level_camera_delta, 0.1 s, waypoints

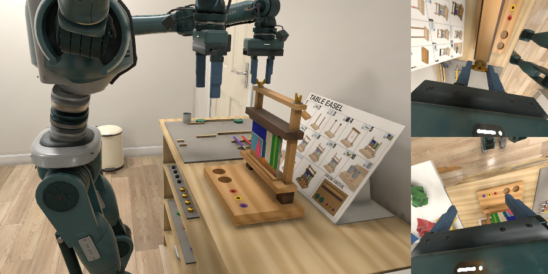R 9 130 713, 0 100 0, -26 0 96, 110. L 176 153 991, 2 100 0, -98 2 -21, 35. Base. Camera 483, 1 33 94, 100 -4 0

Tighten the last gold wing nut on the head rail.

R500500501 L500500499500529500489 B500500500
